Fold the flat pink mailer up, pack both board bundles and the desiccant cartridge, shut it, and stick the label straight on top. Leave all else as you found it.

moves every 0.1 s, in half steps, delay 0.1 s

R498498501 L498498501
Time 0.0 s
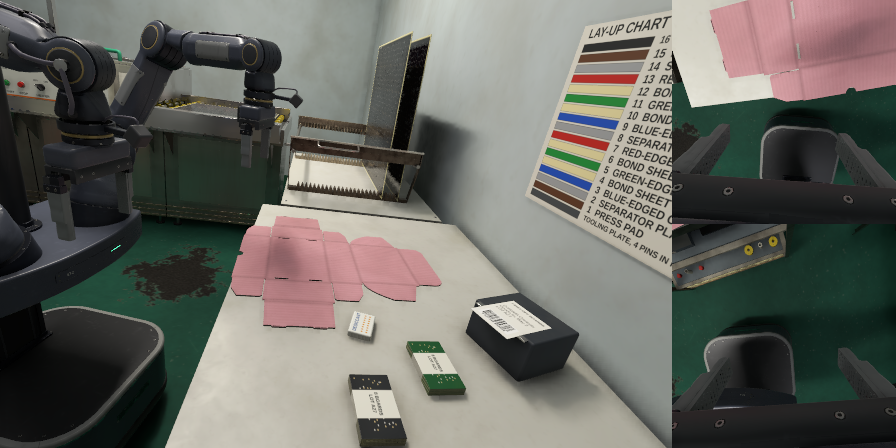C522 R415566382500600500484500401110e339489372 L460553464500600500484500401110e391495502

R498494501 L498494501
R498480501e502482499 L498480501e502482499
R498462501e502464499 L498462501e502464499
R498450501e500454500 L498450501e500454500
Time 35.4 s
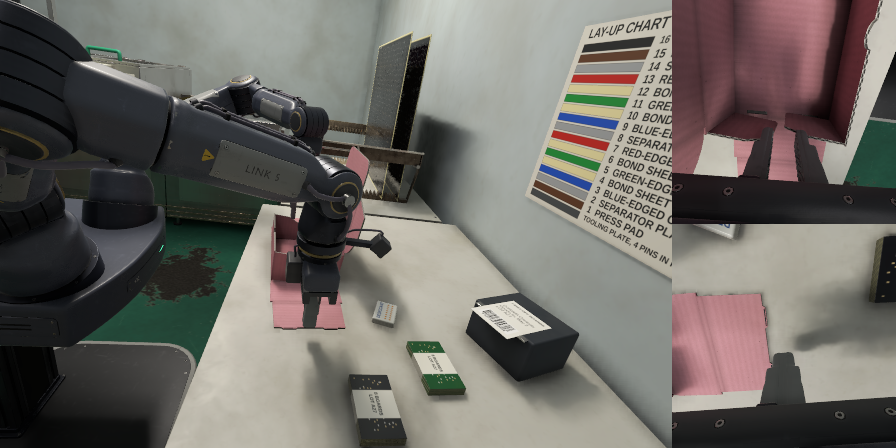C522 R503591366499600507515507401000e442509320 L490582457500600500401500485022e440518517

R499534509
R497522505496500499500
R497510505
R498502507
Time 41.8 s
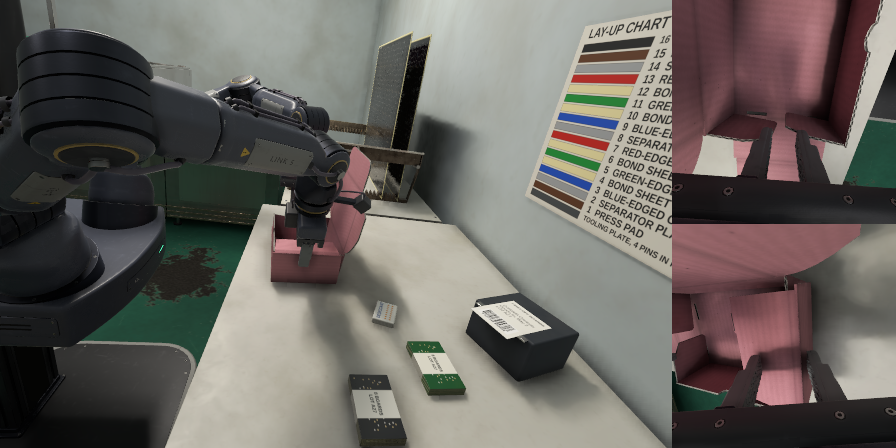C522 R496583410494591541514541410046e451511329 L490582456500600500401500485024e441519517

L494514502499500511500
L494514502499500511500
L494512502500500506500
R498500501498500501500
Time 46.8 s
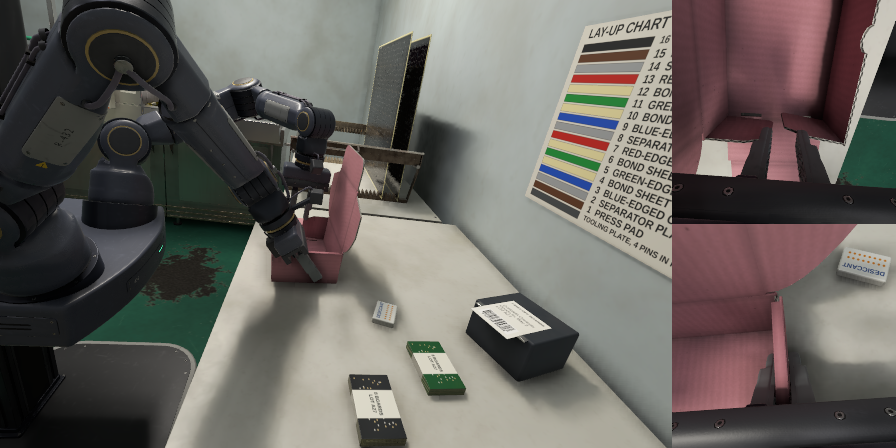C522 R505594409559581509516500401010e448495349 L490582456493600498401493485024e442520516

hold
R506504498500500494506 L499500503
R506500500 L497490505502496499496
R506498500 L493482525502472499500
L488478548501446497500e463476530
L486484563503432497500e453476538
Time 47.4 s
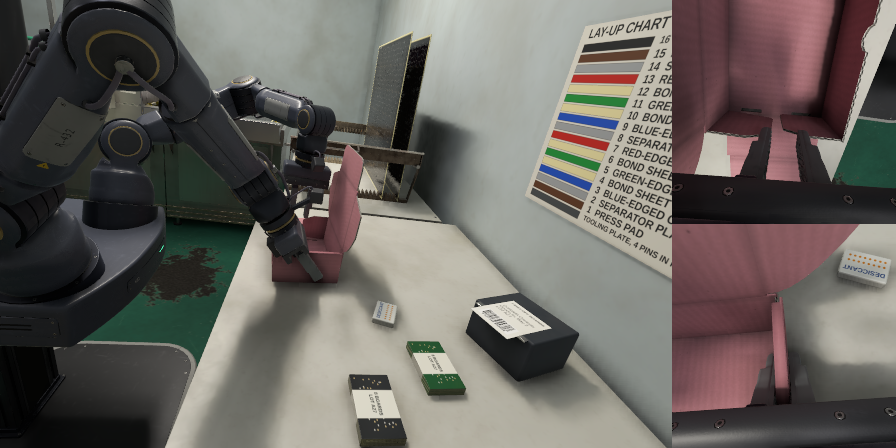C522 R506594409559580510516500401009e447495349 L489581459493600499403492476025e440518517

L487494565503428497500e452474534
L487498565503426497496e452472528
L487498565503424497500e451472526
L487502565504426499496e454476521
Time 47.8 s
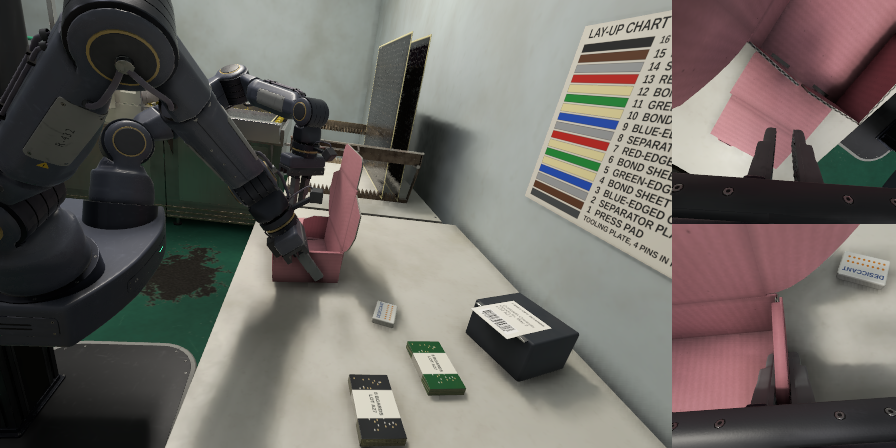C522 R506594409560580510516500401009e448495349 L487579472496600498428496430016e429512524

R502502499 L487508567504424499500e455478518
L489530566503424497497e462488518
L489550566503426497500
L491556559501436497497
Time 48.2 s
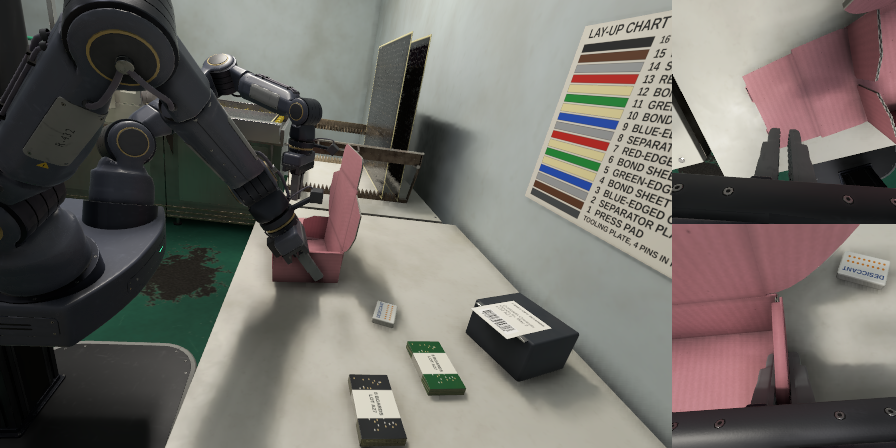C522 R506594409560580510516500401009e448495349 L484581487499600499477498403008e420507528

L492552549501446497500
L494530527502468499500
L497510509
hold
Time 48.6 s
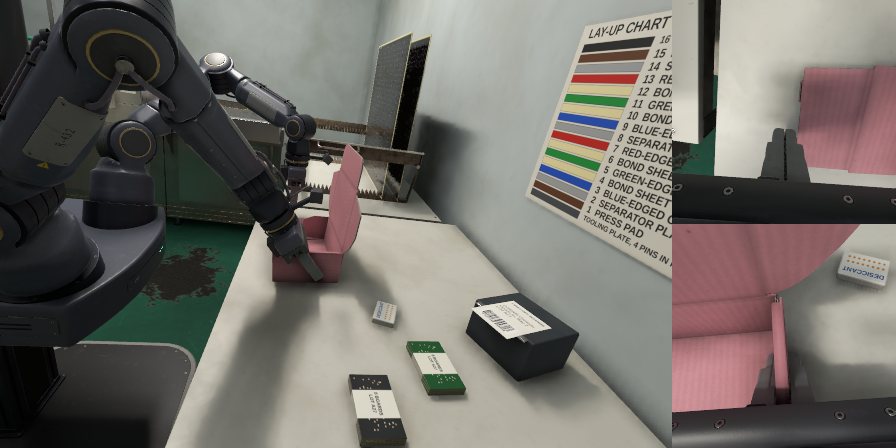C522 R506594409560580510516500401009e448495349 L483592497500600500515500401000e416507531

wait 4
L499500498
hold
hold
hold
L501514496
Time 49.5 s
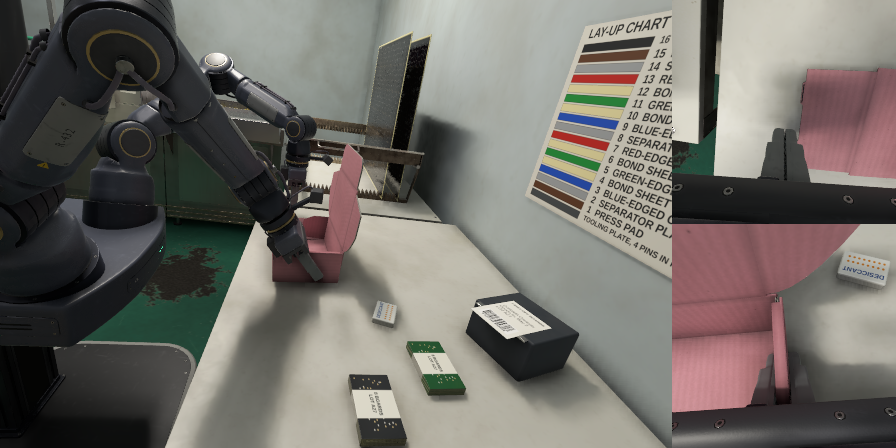C522 R506594409560580510516500401009e448495349 L483592497500600500515500401000e417507530

L503528495
L501528496500498500500
L499518496e508514506
L500510494
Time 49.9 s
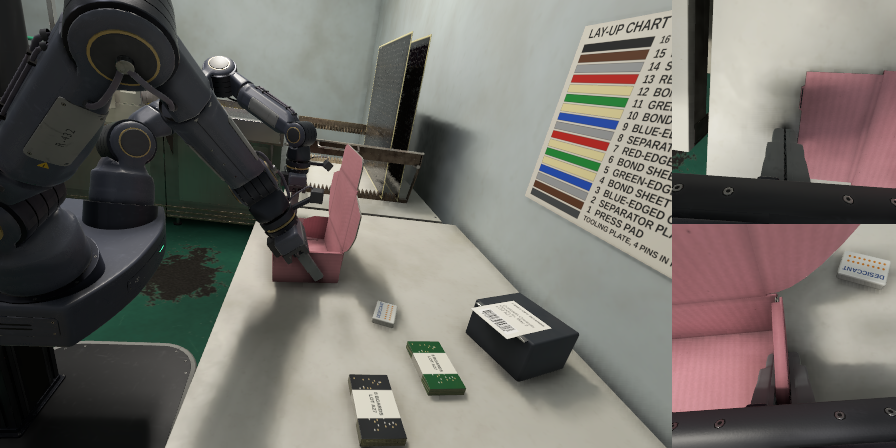C522 R506594409559580510516500401009e448495349 L483596496500600500516500401000e419509531

L500504492
L501500489
L500498487
L501494489
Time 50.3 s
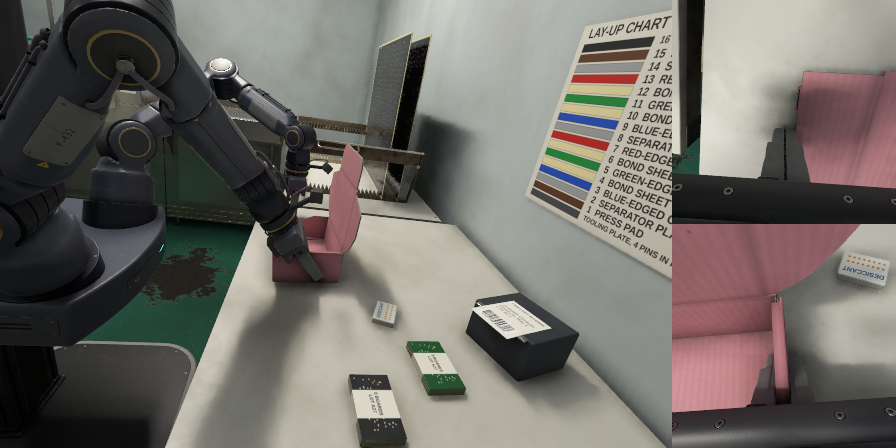C522 R506594409559580510516500401009e448495349 L483598495500600500516500401000e420511531

L501486489
L500472487
L502462485
L502454479
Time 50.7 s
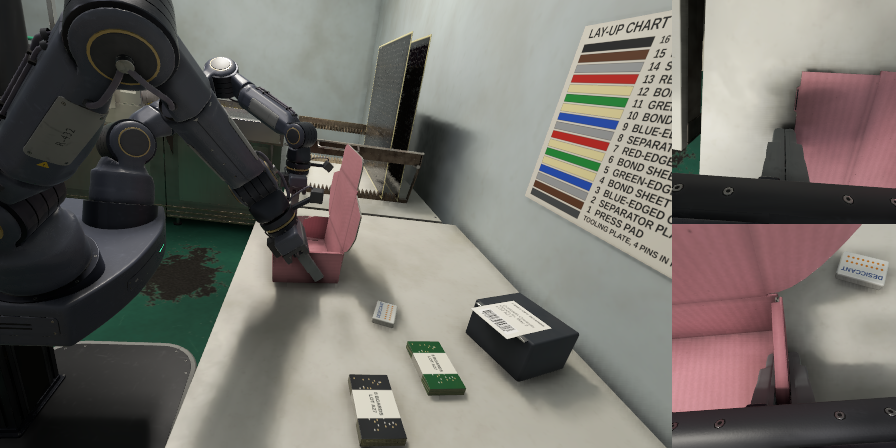C522 R506594408560580509516499401009e448495349 L484595494500600501517501401000e420509530

L502452472
L502456466e503488489
L503464470e503494491
L499478503e492496500
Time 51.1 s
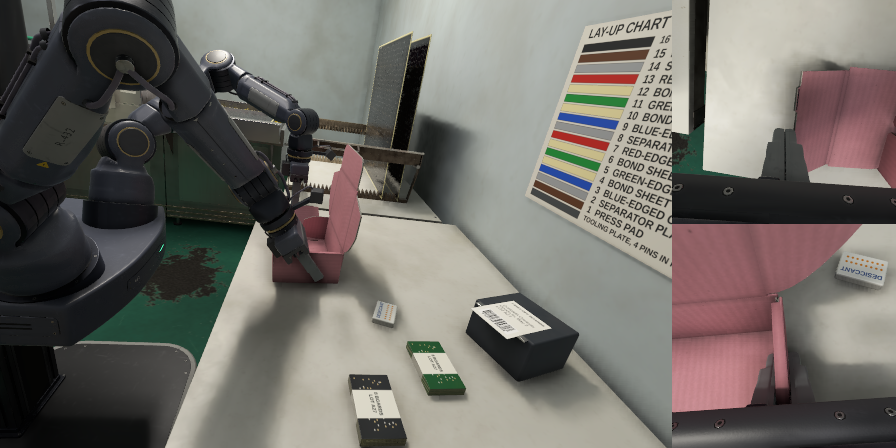C522 R506594408560580509516499401009e448495349 L484586490500600501516501401000e419505527

L492492536e477498513
L491526545491500499500e475514529
L494552533486500496500e483530534
L497542518489500497500
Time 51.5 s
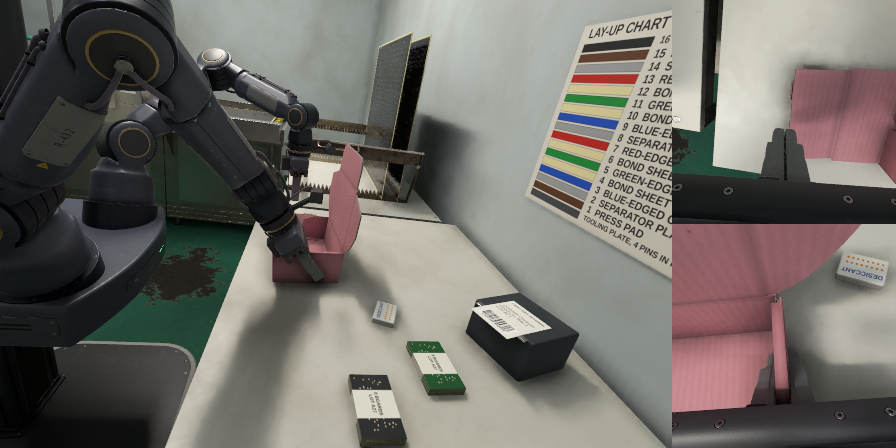C522 R506594408560580509516500401009e448495349 L484585495500600498516498401000e416506530

L497514505
hold
hold
L499518496504500501500
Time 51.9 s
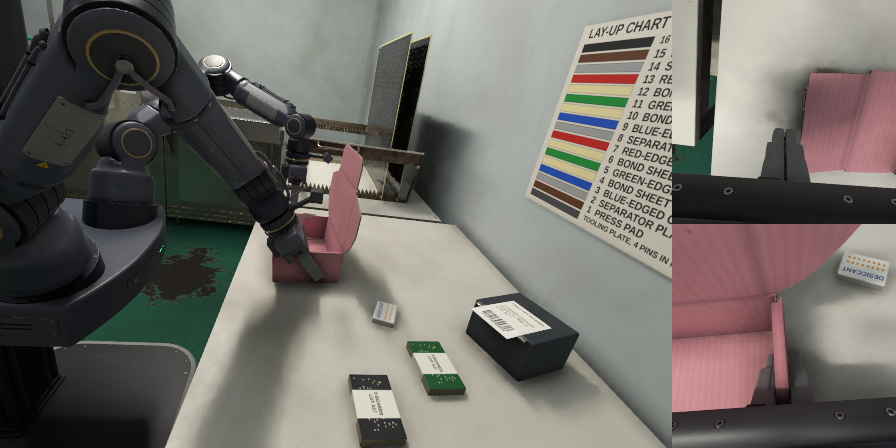C522 R506594409560580510516500401009e448495349 L483591497502600493516493402000e414509533

L498534492509500501500
L497530490
L499518490
L501508489
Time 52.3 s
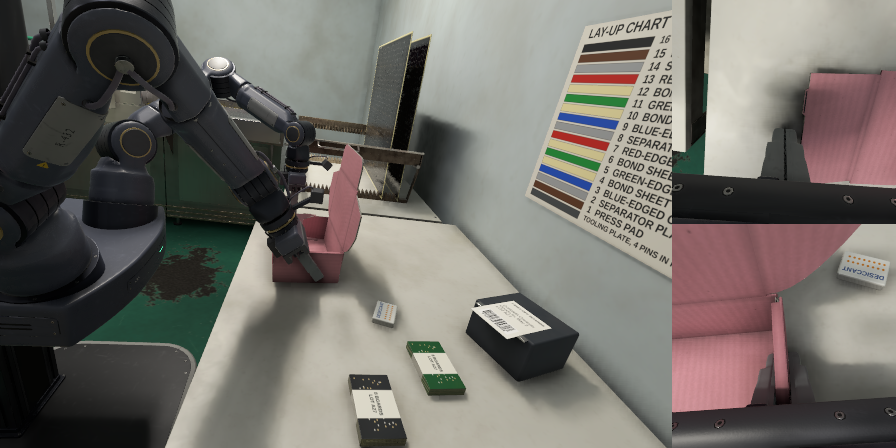C522 R506594409559580510516500401009e448495349 L483596496501600497516496401000e417510532

L502500487497500499500
L502490487482500497500
L500480487467500496500
L501472483462500493500e466524533
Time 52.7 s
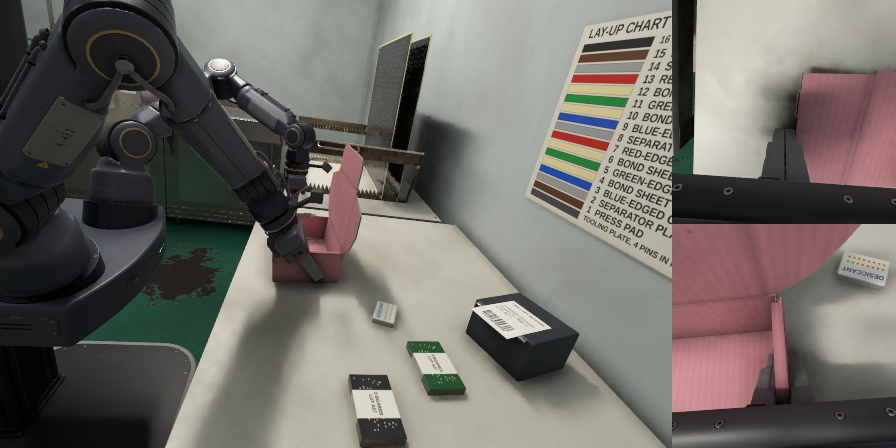C522 R506594409559580509516500401009e448495349 L484597494502600492516492402000e417511533

L500466481465500494520e468524531
L500462481465500494500e471526528
L501458483465500494540e471528528
L502454480471500494500
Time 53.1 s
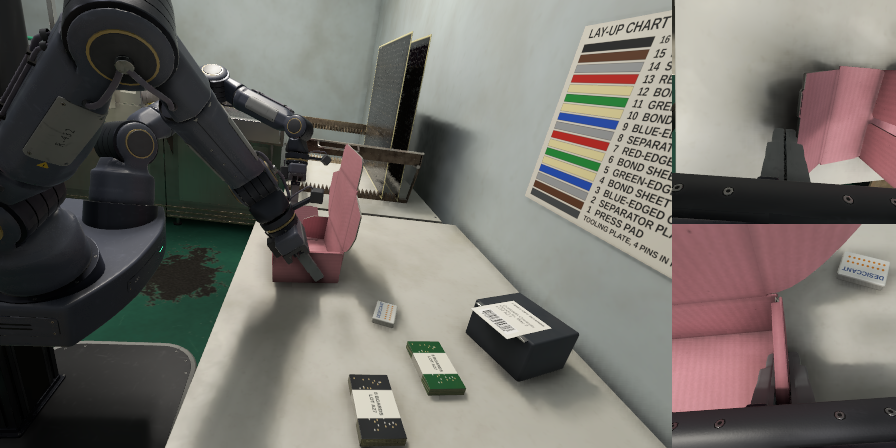C522 R506594409559580509516500401009e447495349 L484590491506594466515465407007e410516539

L503454476478500496539
L503458470489500497500
L503462463
L507466448
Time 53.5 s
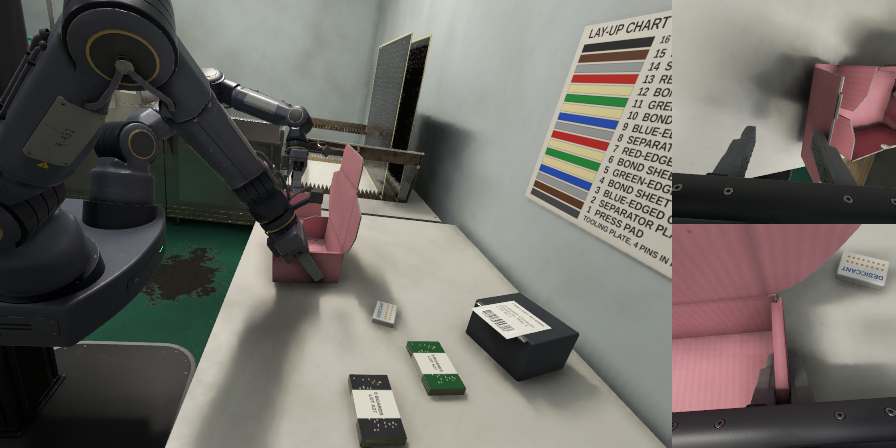C522 R506594409559580509516500401009e447495349 L485581486508587451514450414060e407518542

L508470439e528488481
L509478434
L509488434
L508504439496500499500
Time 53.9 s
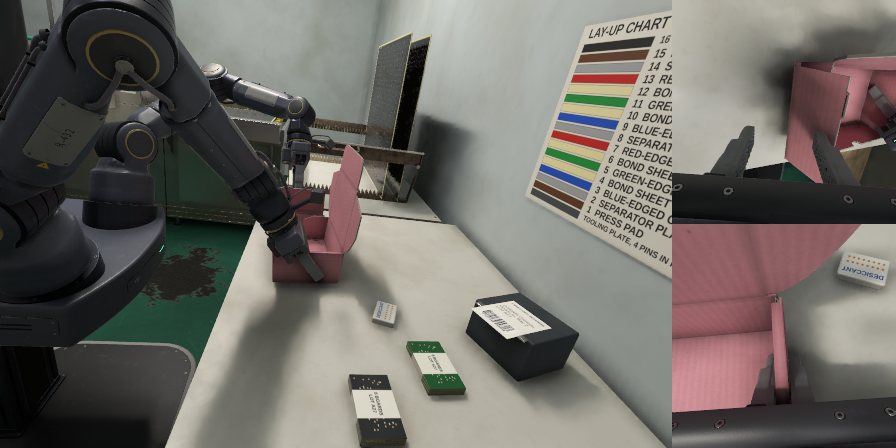C522 R506594409559580509516500401009e447495349 L487574474509587451514450415060e412514538

L506518446493500498500
L505526456491500499500
L505528463494500500492
L504524465498500501500e527518494
